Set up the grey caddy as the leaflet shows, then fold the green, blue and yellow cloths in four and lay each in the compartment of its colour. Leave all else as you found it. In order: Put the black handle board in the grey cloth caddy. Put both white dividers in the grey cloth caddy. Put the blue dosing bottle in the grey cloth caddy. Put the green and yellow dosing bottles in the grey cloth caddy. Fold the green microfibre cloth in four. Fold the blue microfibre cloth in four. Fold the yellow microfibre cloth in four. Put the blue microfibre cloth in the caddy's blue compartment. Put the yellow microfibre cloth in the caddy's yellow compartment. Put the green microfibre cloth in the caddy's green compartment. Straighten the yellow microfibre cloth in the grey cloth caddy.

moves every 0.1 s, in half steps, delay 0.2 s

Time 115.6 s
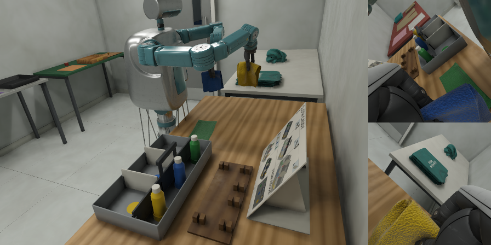C527 R575594573501600502541498591000t515533624i521547625m503546625e512561511 L528609600499600498527502596000t515472624i521457623m504457624e548555697

B481446488
B479442487
B478438486
B478436486
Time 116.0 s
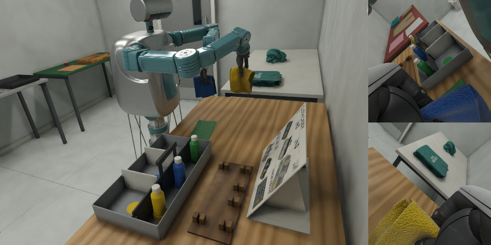C527 R561594549501600502544498590000t515533624i521547625m503546625e497561490 L514609578499600498530502595000t515472624i521457623m504457624e538555675

B477435485
B477435485
R499500501 B477436486
B477437486
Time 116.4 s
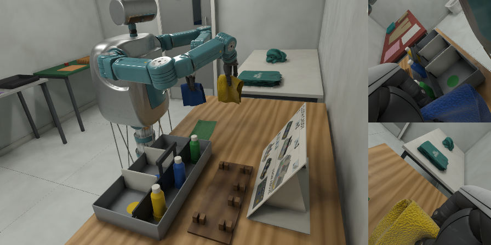C527 R541594519501600502548498588000t515533624i521547625m503546625e474561463 L496609549499600498534502594000t515472624i521457623m504457624e524555646

B478439486
B480442487
B481446488
B483451489
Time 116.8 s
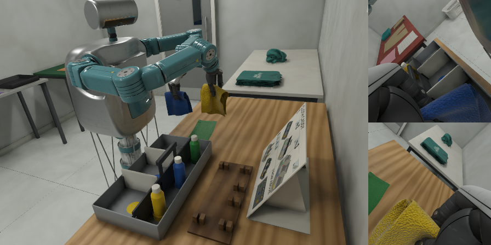C527 R520594490501600502551498586000t515533624i521547625m503546625e451561437 L476609523499600498538502592000t515472624i521457623m504457624e509555618

B485457490
B487463491
B489469493
B492476495
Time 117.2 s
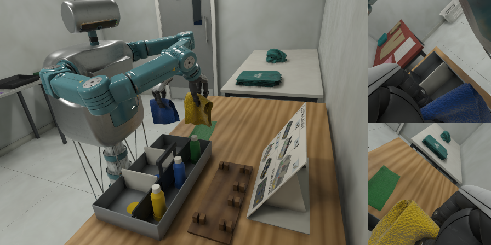C527 R504594469501600502554498584000t515533624i521547625m503546625e432561418 L461609503499600498541502591000t515472624i521457623m504457624e496555596

B494484497
B497492498
hold
hold
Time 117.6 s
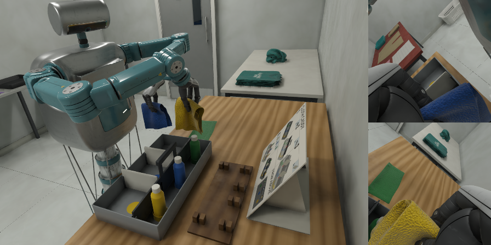C527 R496594460501600502555498583000t515533624i521547625m503546625e422561408 L454609495499600498543502590000t515472624i521457623m504457624e489555585

hold
hold
hold
hold
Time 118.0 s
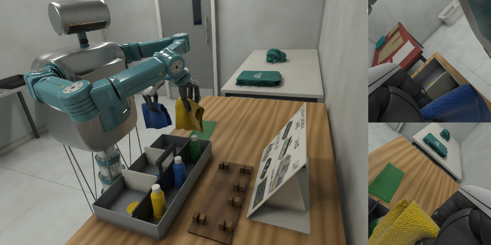C527 R496594461501600502556498583000t515533624i521547625m503546625e422561408 L454609495499600498543502590000t515472624i521457623m504457624e489555585

hold
hold
hold
hold
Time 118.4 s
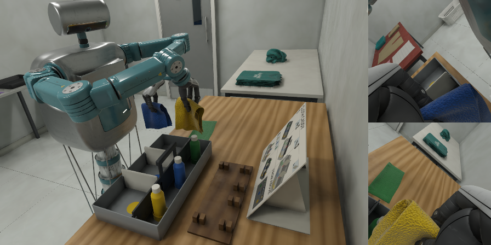C527 R496594460501600502556498583000t515533624i521547625m503546625e422561408 L454609495499600498543502590000t515472624i521457623m504457624e489555585

L497502475
L494506448
L492508418501498499500
L489510401
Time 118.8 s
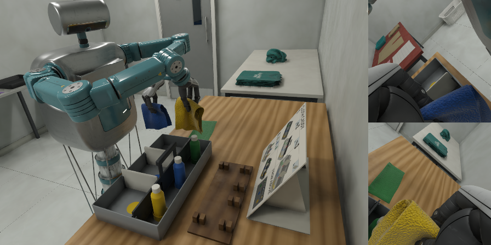C527 R496594461501600502556498583000t515533624i521547625m503546625e422561408 L454609492499600498543502590000t515472624i521457623m504457624e489555583

L488510397501498499500e496500394
L489510404e489498404
L492508424500498500500
L494506448
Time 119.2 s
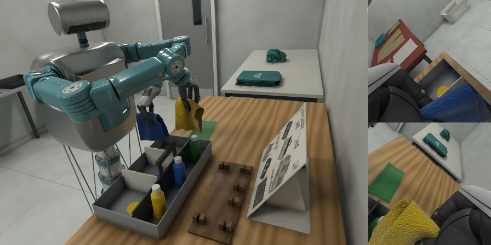C527 R496594460501600502556498583000t515533624i521547625m503546625e422561408 L452612471500600500542500591000t515472624i521457623m504457624e490556562

L497502475499498499500
L498500493
hold
hold
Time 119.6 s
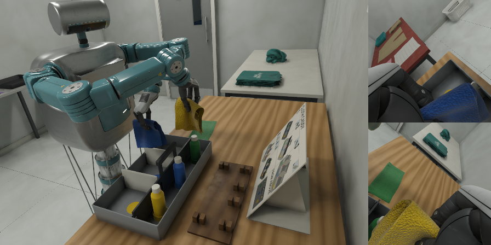C527 R496594460501600502556498583000t515533624i521547625m503546625e422561408 L450613462500600500540500591000t515472624i521457623m504457624e488557550

hold
hold
L501500499
L503500500
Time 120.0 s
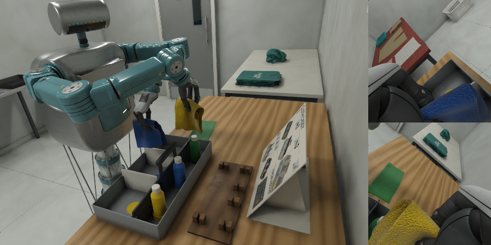C527 R496594460501600502556498583000t515533624i521547625m503546625e422561408 L450613462500600500540500592000t515472624i521457623m504457624e488557550

hold
hold
hold
hold
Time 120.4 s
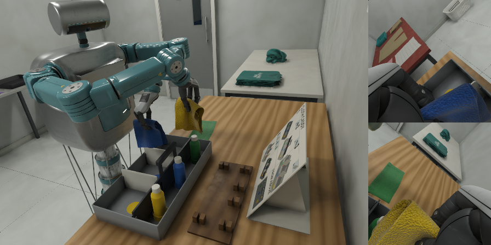C527 R496594460501600502556498583000t515533624i521547625m503546625e422561408 L451613462500600500540500591000t515472624i521457623m504457624e488557550

hold
hold
hold
hold
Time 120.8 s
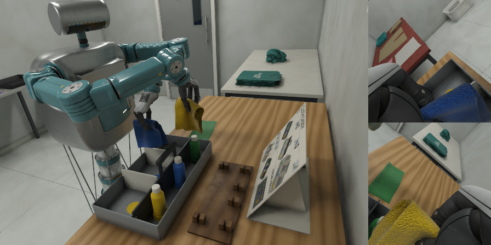C527 R496594460501600502556498583000t515533624i521547625m503546625e422561408 L451613462500600500540500591000t515472624i521457623m504457624e488557550

L502520504
L504546510
L508570518
L511582527
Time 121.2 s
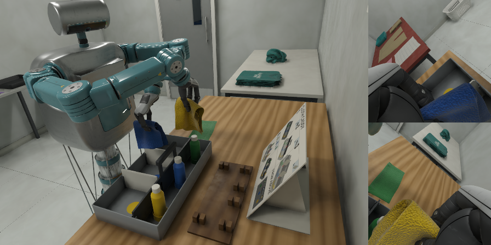C527 R496594460501600502556498583000t515533624i521547625m503546625e422561408 L451616462500600500540500592000t515472624i521457623m504457624e488558550

L515578539
L521570548e505532541
L518566539
L509566520
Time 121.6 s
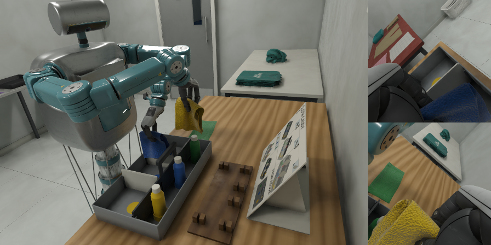C527 R496594460501600502556498583000t515533624i521547625m503546625e422561408 L454632469500600500540500592000t515472624i521457623m504457624e489567555

L496564490
L484558465
L479554452
L478554451
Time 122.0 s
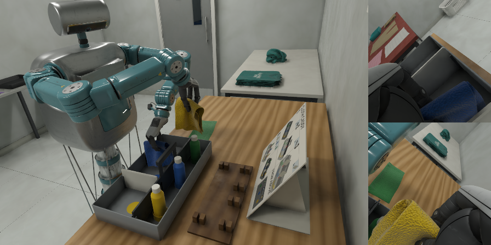C527 R496594460501600502556498583000t515533624i521547625m503546625e422561408 L455646471500600500540500591000t515472624i521457623m504457624e488574558

L481552457
L484548465500500500500
L486544468e476524461
L487544471
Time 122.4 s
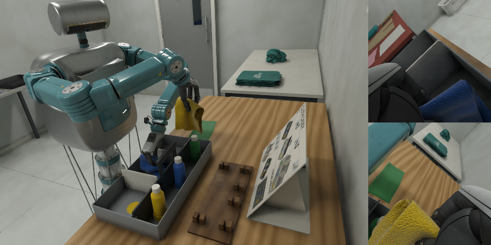C527 R496594460501600502556498583000t515533624i521547625m503546625e422561408 L450657461500600500540500591000t515472624i521457623m504457624e483583547

L488540475
L490532479
L495518487
hold
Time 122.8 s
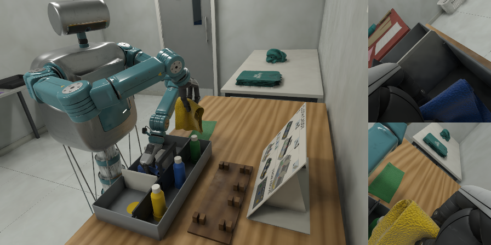C527 R496594460501600502556498583000t515533624i521547625m503546625e422561408 L448666455500600500540500591000t515472624i521457623m504457624e478589540

L500500500
hold
hold
Lt503472490i498514492m501506496
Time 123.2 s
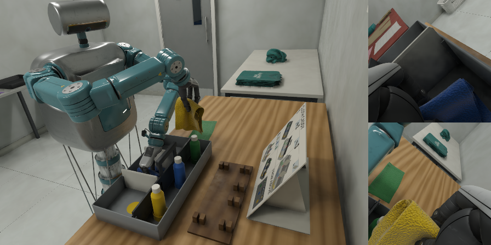C527 R496594460501600502556498583000t515533624i521547625m503546625e422561408 L447668454500600500540500591000t515472624i521457623m504457624e477590539

Lt502483496i500501499m500494500
Lt500501500i501480503m499476503
Lt500513501i501470502m499468503
Lt500517501i500470500m500476500
Lt500511501i499483500
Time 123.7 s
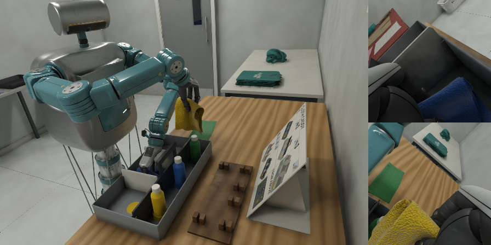C527 R496594460501600502556498583000t515533624i521547625m503546625e422561408 L447668454500600500540500591003t515468623i521452624m504448625e477590539

hold
hold
hold
hold
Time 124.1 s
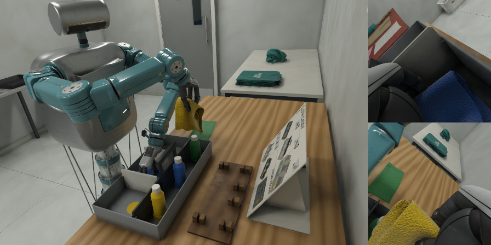C527 R496594460501600502556498583000t515533624i521547625m503546625e422561408 L447668454500600500540500591044t515483625i521423625m504425625e477590539

L500492500
L502470504
L503442508m500498501
L507416515m500499500
L512402525e535436527
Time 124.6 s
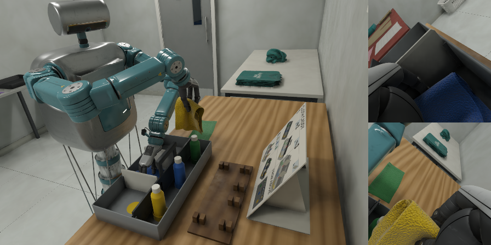C527 R496594460501600502556498583000t515533624i521547625m503546625e422561408 L447665455500600500541500591045t515483625i521423625m504424625e478589539

L522406540m500501500e536434543
L534424557e534444563
L544450575
L555472588500498500500
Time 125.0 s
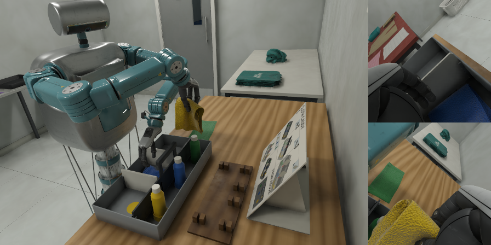C527 R496594460501600502556498583000t515533624i521547625m503546625e422561408 L450646460500600500540500591045t515483625i521423625m504423625e485577546

L557488593500496500500
L557498593
L557508593501498501500e497492599
L557516593501498501500e490494595
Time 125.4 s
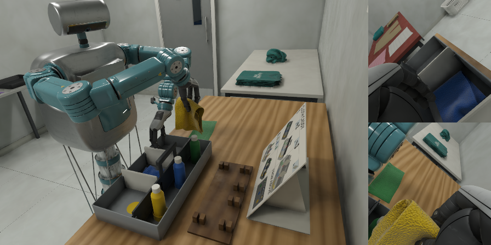C527 R496594460501600502556498583000t515533624i521547625m503546625e422561408 L461638478500600499539501592045t515483625i521423625m504424625e490571567

L557522593e484500592
L555528593500498500500e478508587
L556528592500496500500e472512581
L557528591e471508571
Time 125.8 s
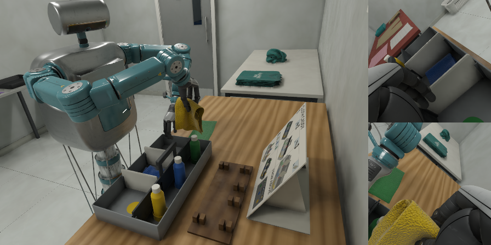C527 R496594460501600502556498583000t515533624i521547625m503546625e422561408 L472640496500600499538501593045t515483625i521423625m504424625e488570588

L557528591501498501500
L557528591500498500500
L556528592500498500500
L556528592500498500500
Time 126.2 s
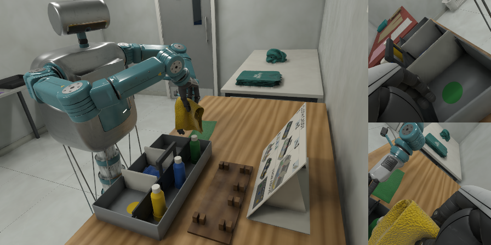C527 R496594460501600502556498583000t515533624i521547625m503546625e422561408 L485647518499600499535502594045t515483625i521423625m504424625e481572604

L557528591501496499500
L556528589e482502524
L553528586500498500500e486502517
L549526579e490506510
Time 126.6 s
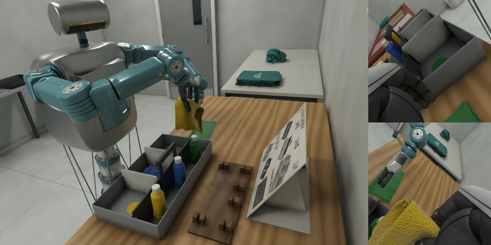C527 R496594460501600502556498583000t515533624i521547625m503546625e422561408 L496652535499600498534502594045t515483625i521423625m504424625e475574614

L537520560500498500500
L525512540
L512506520
hold
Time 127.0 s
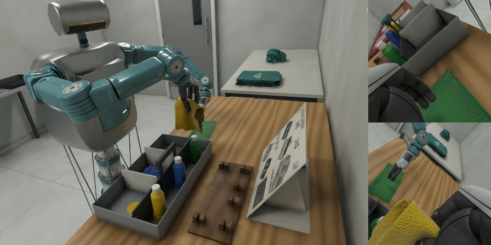C527 R496594460501600502556498583000t515533624i521547625m503546625e422561408 L508658554499600498532503595045t515483625i521423625m504424625e473576617

hold
L503522497501500499500i500499500m500499500
L503544497t500504500i500495500m500495500
L503550497
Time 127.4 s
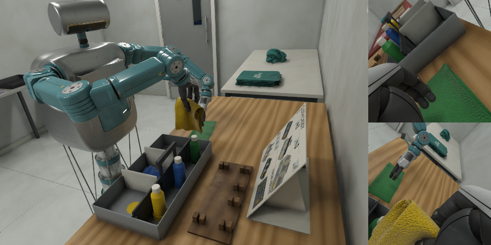C527 R496594460501600502556498583000t515533624i521547625m503546625e422561408 L509659557499600498531502595045t515483625i521423625m504424625e472576617

L501542499t500504500
L500532497
L499526499
L500516500
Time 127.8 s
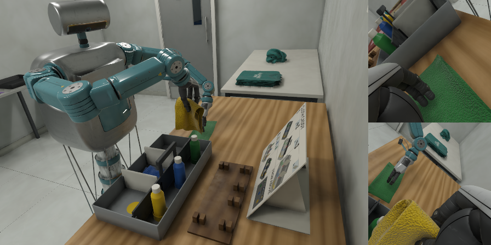C527 R496594460501600502556498583000t515533624i521547625m503546625e422561408 L510668556499600498532502595053t515487625i521419625m504419626e474581613

hold
L500510503500500500500
hold
Lt499500500
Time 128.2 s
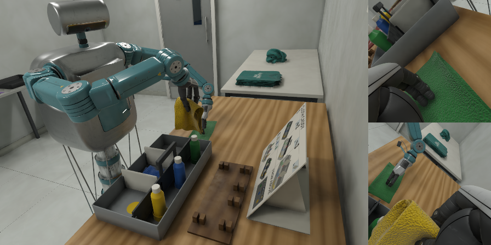C527 R496594460501600502556498583000t515533624i521547625m503546625e422561408 L510671556500600499531501595054t516488625i521419625m504419625e474583612

Lt499496500i500503500m500503500
Lt499491500i500508500m500508500
Lt499488500i500512500m500512500
Lt499488500i500512500m500512500
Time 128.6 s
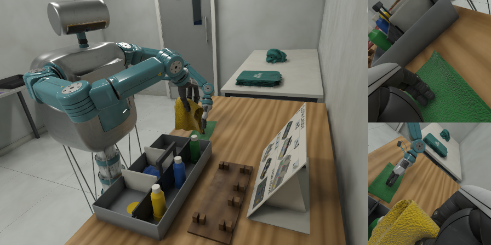C527 R496594460501600502556498583000t515533624i521547625m503546625e422561408 L510671556500600499531501595054t516488624i521419625m504419625e474583612

Lt500502500i500513500m500512500
L497510500t501494499i500504499m500502499
Lt502480496i500511497m500504498
Lt503467491i500516494m500507497
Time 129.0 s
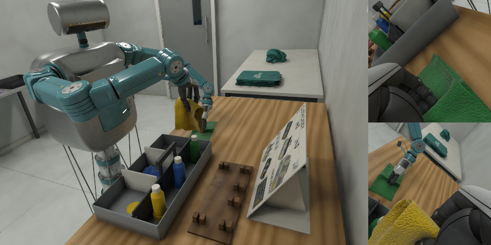C527 R496594460501600502556498583000t515533624i521547625m503546625e422561408 L510671556500600499531501595033t515481625i521432626m504433625e474582612

Lt503469490i500516494m500509497
Lt502480493i499512496m500508498
Lt501485494i499511496m500506499
Lt501485494i499512496m500506499
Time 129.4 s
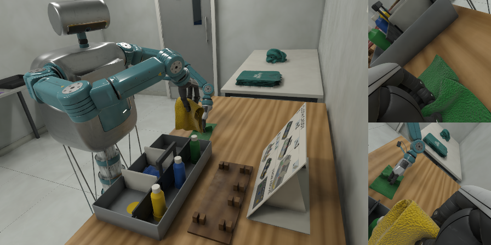C527 R496594460501600502556498583000t515533624i521547625m503546625e422561408 L510671556500600499531501595003t517460620i521445622m504439623e474583612

Lt501486494
Lt501489496i500510497m500504499
Lt500492498i500508498m500503500
L499498501t500495499i500506499m500501501
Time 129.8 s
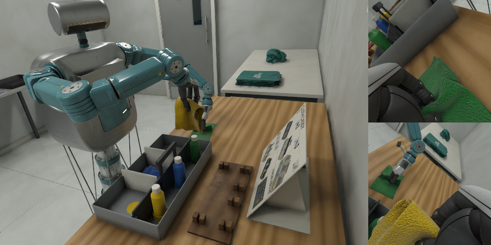C527 R496594460501600502556498583000t515533624i521547625m503546625e422561408 L510671556500600499531501595000t516459621i520445623m504445623e474583612

L499484501t499506501i500494501m500490502
L501478501t499522503i500478502m500478502
Lt499530503i500472502m500474501
L499500499i500478500
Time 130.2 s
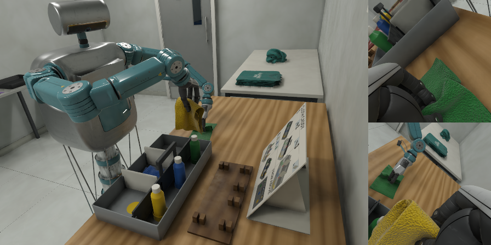C527 R496594460501600502556498583000t515533624i521547625m503546625e422561408 L510670556500600499531501595002t516461622i521445624m504443624e474582612

L499514499m500490500
L500520500
L500516500i500499500e505502491
L500510500
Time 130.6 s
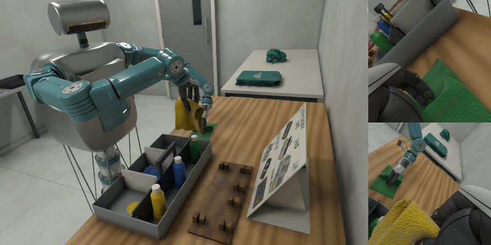C527 R496594460501600502556498583000t515533624i521547625m503546625e422561408 L510670556500600499531501595058t515490625i521416625m504416625e474582613

hold
Lt499500500
hold
hold
hold
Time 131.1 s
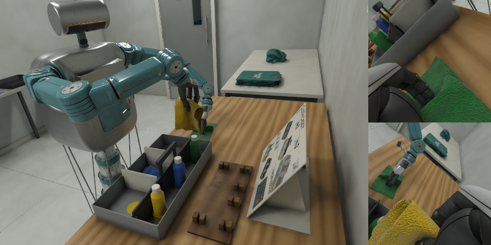C527 R496594460501600502556498583000t515533624i521547625m503546625e422561408 L510671556500600499531501595060t516491624i521416625m504416625e474582612

Lt499495500i500505500m500505500
hold
Li500505500m500505500
Lt499495500i500505500m500505500
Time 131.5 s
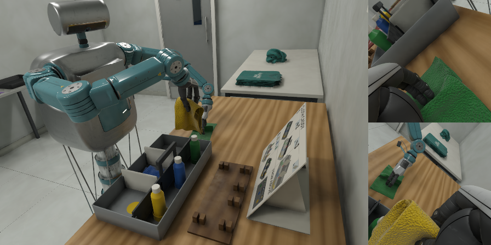C527 R496594460501600502556498583000t515533624i521547625m503546625e422561408 L510671556500600499531501595060t516491624i521416625m504416625e474582612

Lt499495500i500505500m500505500
Lt499495500i500505500m500505500
Lt499500500i500504500m500505500
Li500504500m500505500
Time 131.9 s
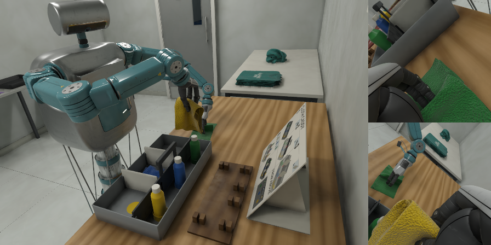C527 R496594460501600502556498583000t515533624i521547625m503546625e422561408 L510671556500600499531501595053t516490624i521422625m504422625e474582612

Li500504500m500505500
Li500504500m500505500
Li500504500m500505500
Li500504500m500505500
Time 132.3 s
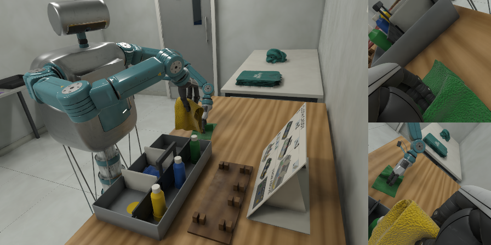C527 R496594460501600502556498583000t515533624i521547625m503546625e422561408 L510671556500600499531501595047t516490624i521428625m504429625e474582612

Li500504500m500505500
Li500504500m500505500
Li500504500m500505500
Li500504500m500505500
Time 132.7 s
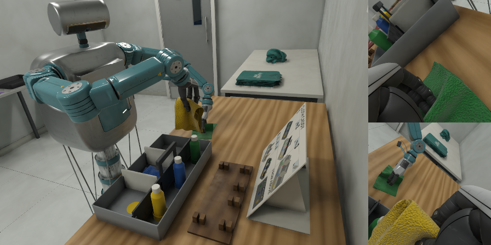C527 R496594460501600502556498583000t515533624i521547625m503546625e422561408 L510671556500600499531501595042t516490624i521433625m504435625e474582612

Li500504500m500505500
Li500504500m500505500
Li500504500m500505500
Li500504500m500505500
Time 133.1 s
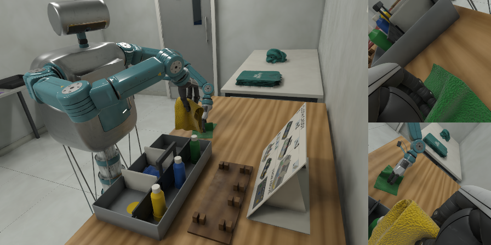C527 R496594460501600502556498583000t515533624i521547625m503546625e422561408 L510671556500600499531501595036t516490624i521438625m504441625e474582612

Li500504500m500505500
Li500504500m500505500
Li501504500m500505500
L499508504i501504500m500505500
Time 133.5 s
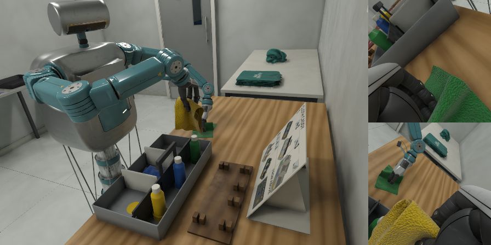C527 R496594460501600502556498583000t515533624i521547625m503546625e422561408 L510671556500600499531501595031t516490624i521442625m504446625e474582612

Li500504500m500504500
Li500504500
Li500503500
Li500503499
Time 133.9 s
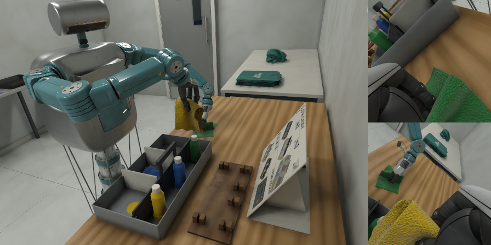C527 R496594460501600502556498583000t515533624i521547625m503546625e422561408 L510671556500600499531501595024t516490624i521449625m504453625e474582612

Lt500482499i499505498m500503499
Lt501470495i498511495m500507497
Lt502460490i498517491m501509494
Lt503469490i499515492
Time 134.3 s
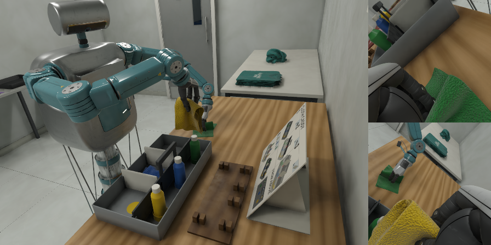C527 R496594460501600502556498583000t515533624i521547625m503546625e422561408 L510671556500600499531501595019t516488624i521453624m504454625e474582612

Li499515492m501505497
Lt502473490
Lt502472490
Lt502471490
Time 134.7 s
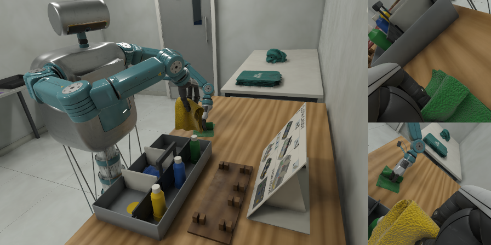C527 R496594460501600502556498583000t515533624i521547625m503546625e422561408 L510671556500600499531501595000t516472623i520457623m504458622e474582612

hold
R493500496 L497494500m500506496
R480498486500498500500 L497470500t502471489
R461494474 L499436501
R442492462500496500500 L500406500t502471489
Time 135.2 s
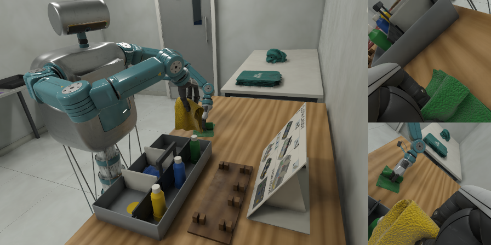C527 R496594460501600502556498583000t515533624i521547625m503546625e421561407 L510671556500600499531501595000t516472623i521457623m505458623e474582612

R431492454500494500500 L499390499
R428492451499494501500 L499386499
R427492452499496501500 L491394489e485458524
R425496451499494501500 L475406468500502500500e490464516
